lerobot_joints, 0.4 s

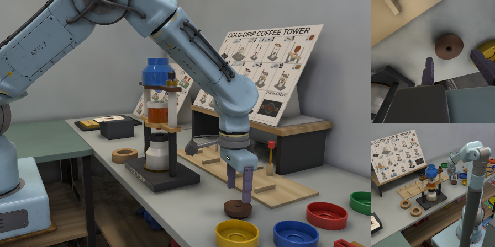R joints 49 50 29 92 -45 53 -7, 547 -283 857, 1 0 -100, -24 -97 0, 66. Torso joints 501. Camera 115 -840 1146, 48 85 -21, 87 -49 0
{"j1.pos": 48.7, "j2.pos": 49.6, "j3.pos": 29.3, "j4.pos": 92.5, "j5.pos": -45.1, "j6.pos": 53.5, "j7.pos": -6.7, "grip.pos": 92, "t1.pos": 500.6}

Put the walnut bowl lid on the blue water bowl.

{"j1.pos": 48.0, "j2.pos": 52.2, "j3.pos": 27.8, "j4.pos": 92.7, "j5.pos": -45.5, "j6.pos": 50.0, "j7.pos": -4.8, "grip.pos": 92, "t1.pos": 500.5}
